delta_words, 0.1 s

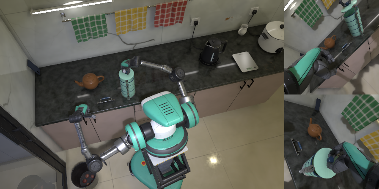R -131 1375 1037, 0 100 0, -73 0 68, 16, tips 15 30 124, 23 60 125, 6 61 125, -10 42 56, -22 41 51. L -394 1413 705, -1 100 9, 2 9 -100, 25, tips 15 -27 124, 24 -67 126, 6 -66 125, -10 -40 66, -22 -39 60. Base. Camera 2518, -1 85 52, 100 1 0

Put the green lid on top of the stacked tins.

R down 5 close 15t502520493i498490497m499491496r500500500l500500500 L right 0 close 1t500500500m500500500r500500500l500500500 B500500500
